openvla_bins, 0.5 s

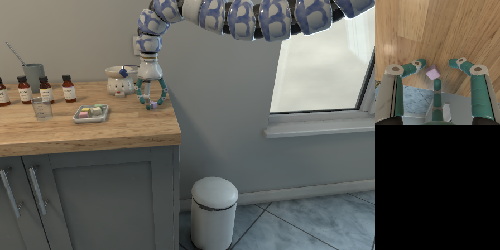R -136 -83 884, -5 90 44, 5 -44 90, 53, tips 0 -35 147, 30 17 146, -30 17 147. Camera 1226, 2 -91 -42

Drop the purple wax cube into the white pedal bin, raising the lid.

128 128 128 128 128 128 89 128 140 128 145 138 128 137 122 129
